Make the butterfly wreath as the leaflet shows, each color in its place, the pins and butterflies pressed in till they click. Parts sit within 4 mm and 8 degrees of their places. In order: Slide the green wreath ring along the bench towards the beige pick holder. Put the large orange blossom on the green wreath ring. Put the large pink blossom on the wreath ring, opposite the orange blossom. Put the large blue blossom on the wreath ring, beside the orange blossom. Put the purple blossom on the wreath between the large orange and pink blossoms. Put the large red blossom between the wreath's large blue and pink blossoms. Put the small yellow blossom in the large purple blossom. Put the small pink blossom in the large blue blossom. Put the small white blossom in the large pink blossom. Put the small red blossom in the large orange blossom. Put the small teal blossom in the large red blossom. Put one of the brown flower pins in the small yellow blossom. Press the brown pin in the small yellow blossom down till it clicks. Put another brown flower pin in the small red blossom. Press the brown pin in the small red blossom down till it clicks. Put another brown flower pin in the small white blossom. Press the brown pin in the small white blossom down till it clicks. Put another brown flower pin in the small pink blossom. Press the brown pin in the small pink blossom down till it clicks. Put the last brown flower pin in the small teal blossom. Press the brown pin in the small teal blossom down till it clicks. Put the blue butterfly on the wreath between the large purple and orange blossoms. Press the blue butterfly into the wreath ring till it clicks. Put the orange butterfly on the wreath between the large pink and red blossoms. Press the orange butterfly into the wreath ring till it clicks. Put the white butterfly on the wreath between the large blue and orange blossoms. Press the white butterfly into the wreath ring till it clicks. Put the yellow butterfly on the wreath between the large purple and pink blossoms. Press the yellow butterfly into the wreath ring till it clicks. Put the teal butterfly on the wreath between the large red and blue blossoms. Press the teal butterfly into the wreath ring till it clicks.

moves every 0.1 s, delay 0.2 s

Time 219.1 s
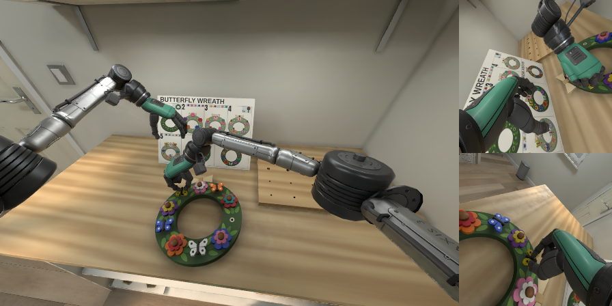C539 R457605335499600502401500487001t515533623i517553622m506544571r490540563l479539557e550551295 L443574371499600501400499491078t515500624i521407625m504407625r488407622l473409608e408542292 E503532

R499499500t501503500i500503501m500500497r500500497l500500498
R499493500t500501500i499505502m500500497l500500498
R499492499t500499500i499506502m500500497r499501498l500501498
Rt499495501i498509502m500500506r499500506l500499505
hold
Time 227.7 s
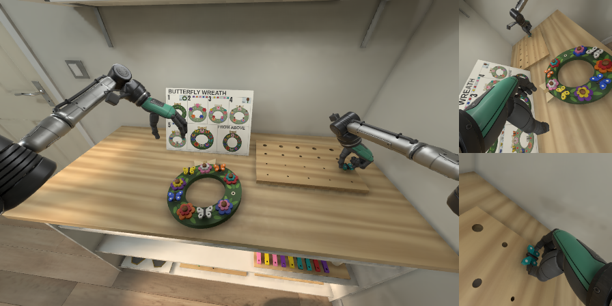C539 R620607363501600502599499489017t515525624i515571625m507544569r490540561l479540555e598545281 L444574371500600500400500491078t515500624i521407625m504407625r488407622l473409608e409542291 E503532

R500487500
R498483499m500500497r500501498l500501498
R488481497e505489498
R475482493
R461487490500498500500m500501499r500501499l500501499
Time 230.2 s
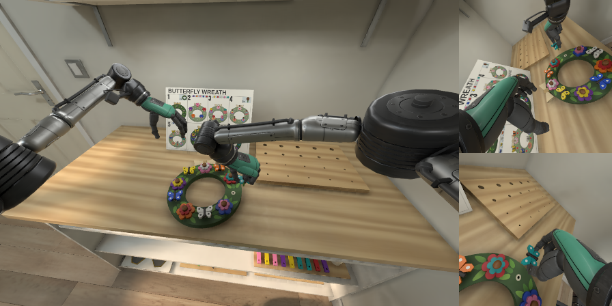C539 R507597335500600507599499513018t515525624i515571626m507545563r489542556l478542551e554529296 L444574370500600500400500491078t515500624i521407625m504407625r488407622l473409608e409542291 E503532

hold
hold
hold
hold
R498502499501500497500
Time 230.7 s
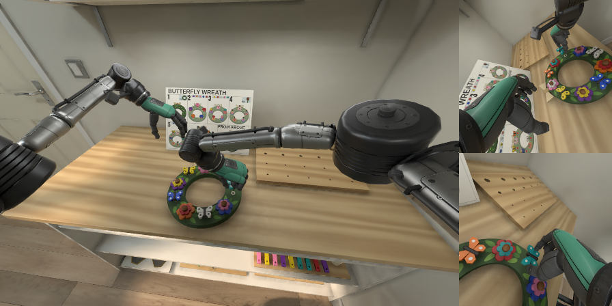C539 R503601335500600507599499513018t515525624i515571626m507545563r489542556l478542551e552531296 L444574371500600500400500491078t515500624i521407625m504407625r488407622l473409608e409542291 E503532

R497505498501500494500e488510500
R497506497e492512500
R499507499501500498500e498511500
R500509500e499511500
R501510499500500500500t502511497i501489497e501511500
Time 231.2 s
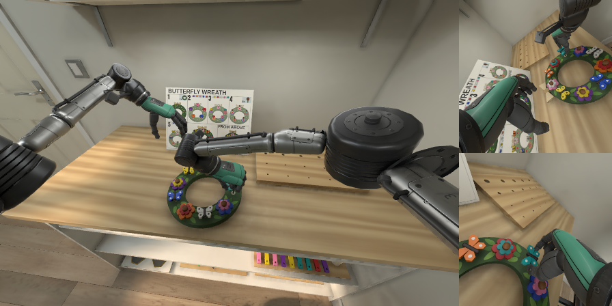C539 R503603334505600508599494513018t515525624i515571626m507545563r489542556l478542551e549535296 L444574371500600500400500491078t515500624i521407625m504407625r488407622l473409608e409542291 E503532

R501506500t500504499i500496499e501506500
R500502500t500499500i500501500e502502499
Ri500502500
Rt500499500i500502500
Rt500498500i500502500
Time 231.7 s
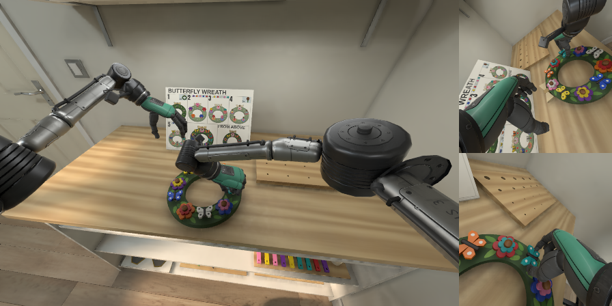C539 R503606334505600508599494513020t515523624i515572625m507545563r489542556l478542551e549538295 L444574371500600500400500491078t515500624i521407625m504407625r488407622l473409608e409542291 E503532

Rt500496500i500503500
hold
Rt500497500i500501500m500499503r500499502l500499502
Ri500499500m500499507r500499503l500499503
Rm500498507r500498507l501498505
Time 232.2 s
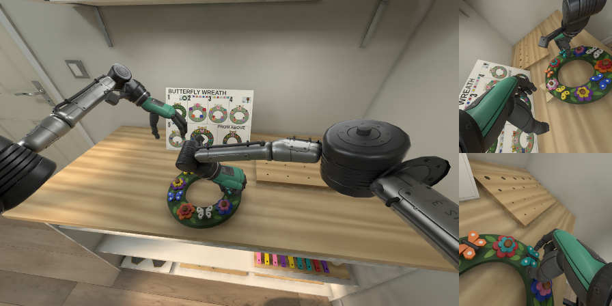C539 R503606334505600508599494513025t515520624i515576625m507545563r489542556l478542551e549538295 L444574371500600500400500491078t515500624i521407625m504407625r488407622l473409608e409542291 E503532

Rm499500506l501499503
Rm499500505l501498504
R500498500r500500502
R500493500r500500502l501499503
R500489500t500503500i500497500r500500503
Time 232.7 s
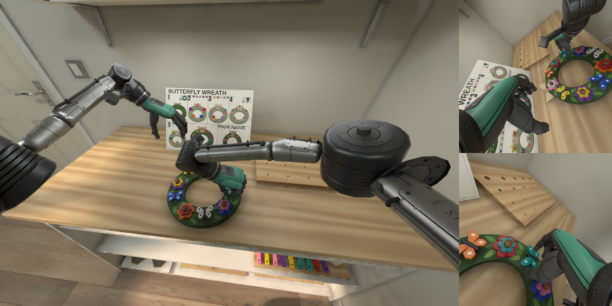C539 R503606334505600508599494513025t515519624i515575625m506543573r490540563l478539557e549538296 L444574371500600500400500491078t515500624i521407625m504407625r488407622l473409608e409542291 E503532

R501491500499500501500t500508500i500492500
R501497501498500502500t500504500i500496500
R501499501497500502500t501517496i502483496m500500498r500500498l500500499
R501500501497500502500t500502500i500496500m500500501r501500500l500500501
R501500502497500503500t500502500i499497500
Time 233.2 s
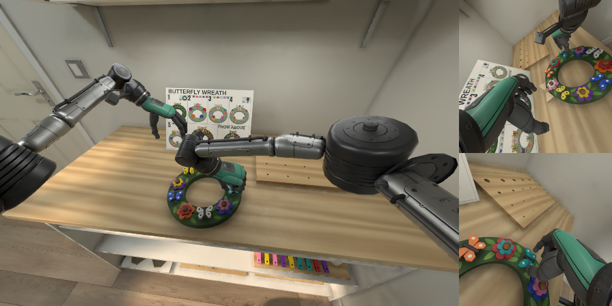C539 R503603334504600506599495513017t515524624i515570625m506543574r490540566l479539559e550537296 L444574371500600500400500491078t515500624i521407625m504407625r488407622l473409608e409542291 E503532

R501500502t500498501i499502501r500500501l500500501
R501504501499500501500t502517495i503483494m500501498r500501498l500501498
R500509500t500500501i500499500m500501500r499500500l500500499
R500511499t500506499i500494499m500500499
R500513499t499491503i498510503m500500501l501500501
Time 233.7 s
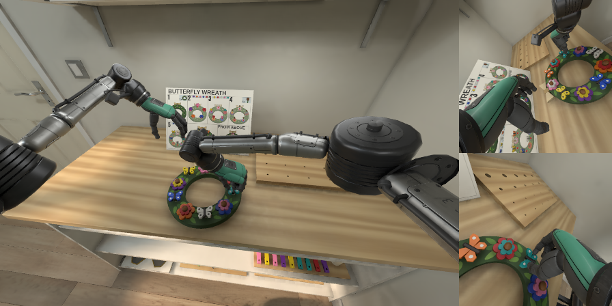C539 R503603335500600503599499513005t516532623i516561624m506543574r490540565l478539559e551537296 L444574371500600500400500491078t515500624i521407625m504407625r488407622l473409608e409542291 E503532

R501515499499500500500t499489503i498510503m500500501r500500501
R501516499t499487503i498512503
R501511499t499485504i497513504
R500504499t499484504i497515504
R500497499t498482504i496517504e500495500
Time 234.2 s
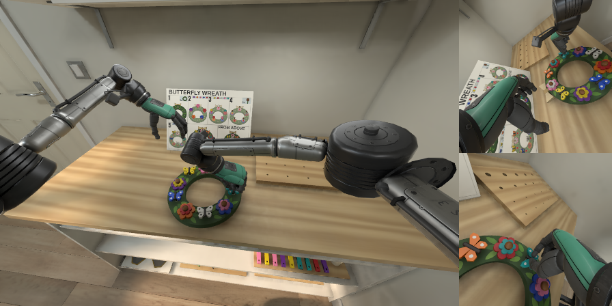C539 R503605336500600504599500513000t516538622i517556623m506544574r490540566l479539559e551539297 L444574371500600501400500491078t515500624i521407625m504407625r488407622l473409608e409542292 E503532

R500493499t498484503i496516503e499488500
R500493500t499494501i498511501
Rt500505499i500496499
Rt501509499i501492499
Rt501508499i501492499
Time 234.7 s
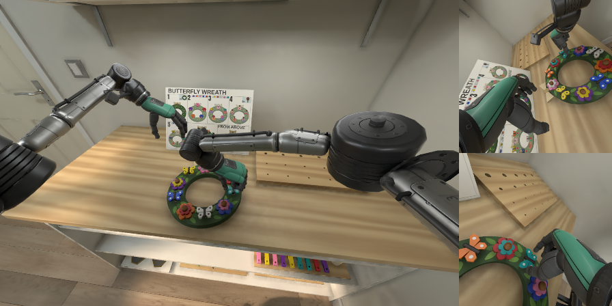C539 R503602335500600502599499513023t514520626i514574627m506544574r490540566l479539559e551535296 L444574371500600500400500491078t515500624i521407625m504407625r488407622l473409608e409542291 E503532

R501498499t501500499i501499499
R501491499500497500500t500492499i500507499
R501482498500494500500t500486500i500514500e504483500
R504474495500490500500t500483500i500517500e511471498
R508470492499486500500t500482500i500518500e519471497
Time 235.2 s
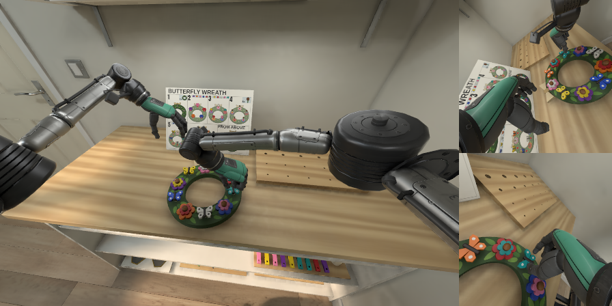C539 R503600335500600502599499515015t515526624i515568625m506544574r490540566l479539559e552534296 L444574371500600500400500491078t515500624i521407625m504407625r488407622l473409608e409542291 E503532

R511471489499483500500t500484500i500516500
R513475487499483500500t500489500
R514478486499483500500e527477492
R515481484499483500500e525470488 Le500499500
R517481481500484499500e525465484
